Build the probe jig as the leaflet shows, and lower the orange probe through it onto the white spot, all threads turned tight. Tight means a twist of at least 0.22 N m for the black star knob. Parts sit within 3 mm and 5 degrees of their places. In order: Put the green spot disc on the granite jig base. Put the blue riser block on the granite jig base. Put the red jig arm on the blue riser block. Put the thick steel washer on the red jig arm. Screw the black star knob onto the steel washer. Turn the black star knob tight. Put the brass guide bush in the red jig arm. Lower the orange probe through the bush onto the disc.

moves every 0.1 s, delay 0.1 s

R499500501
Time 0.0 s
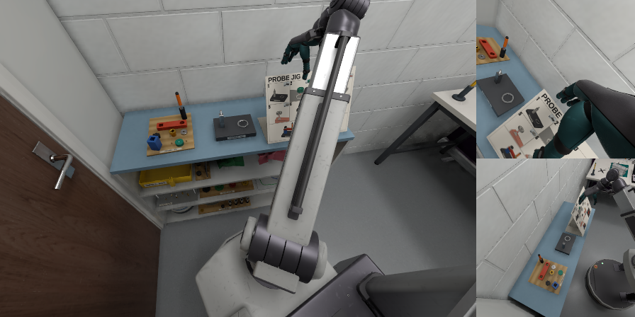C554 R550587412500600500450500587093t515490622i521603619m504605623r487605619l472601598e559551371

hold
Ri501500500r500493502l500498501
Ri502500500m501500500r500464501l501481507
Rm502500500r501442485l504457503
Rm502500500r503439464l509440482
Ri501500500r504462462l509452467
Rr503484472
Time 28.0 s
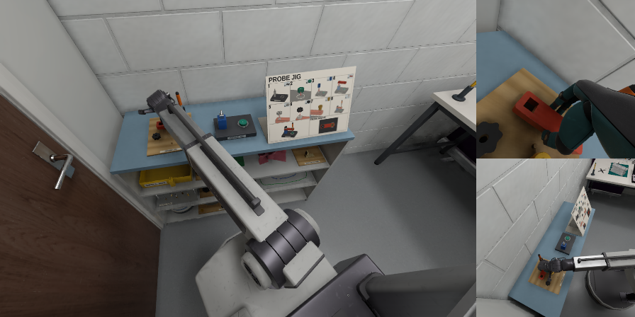C554 R417660425500600500482500598034t515518622i524567623m505567622r492529571l483530562e443610379

R542472501r500499496l501500497
R548473501501500499500
R550474502m499483493r500499496
R551474502501500499500r500500496l500501499
R551475502501500499500
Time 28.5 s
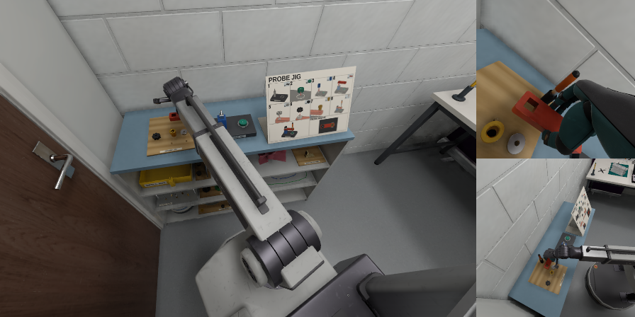C554 R441646426500600501482499598034t514518622i525567623m507568623r492528567l484530558e464599377

R551475502502501498500
R551476501
R552478500501500498500t504534488r499500497l500501500
R551479499501500498500
R551483496501500498500
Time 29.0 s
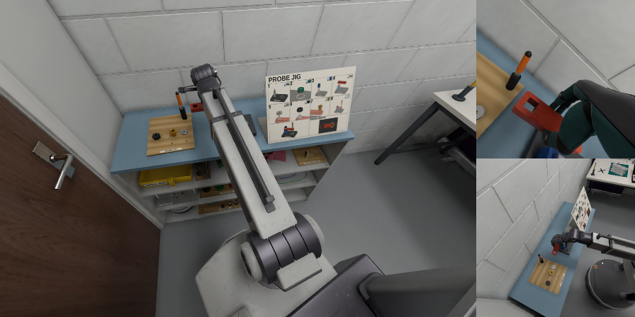C554 R466634426502600503482497598034t514518622i525567623m507568623r492528565l483531557e482591375

R550487494501500499500
R543493493501500499500
R534500492
R520505494
R508507498
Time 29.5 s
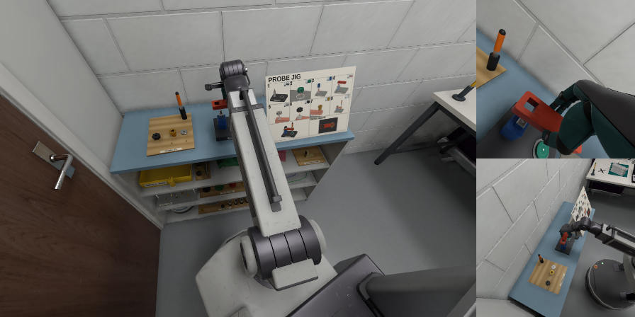C554 R490629422503600505482495598034t515518622i525567623m507568623r492528564l483531556e502588370

R502506500
hold
hold
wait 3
R499500501
hold
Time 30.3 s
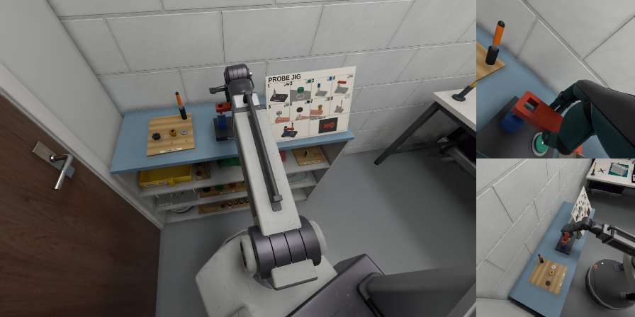C554 R492632421504600505482495598034t515518622i525567623m507568623r492528564l483531556e504590369

Rt505534488
hold
hold
R499502501501501499500
R499505501502501498500
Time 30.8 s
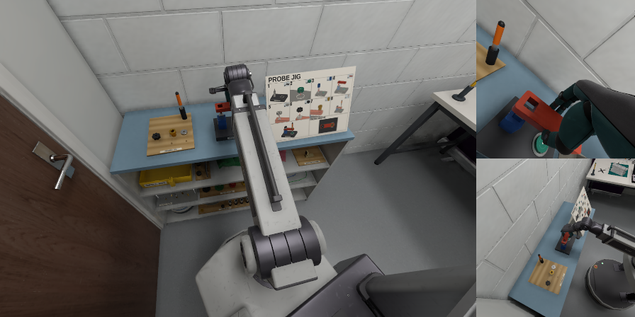C554 R492632422504600506482495598034t516518622i525567623m507567623r492528564l483531556e503591369

R499509501502501497500
R499512501501501497500
R499511500
R499509500
R500506501
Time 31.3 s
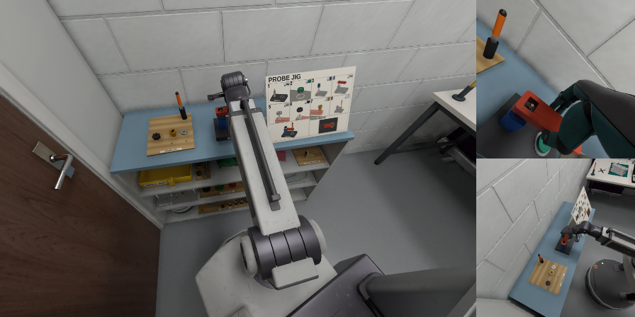C554 R492637422508599507483494598034t516518622i525567623m507567623r492528564l483531556e501595368

R501504501
R501503502
R501502503499500500500
R501503503498500500500
R500504502497500500500
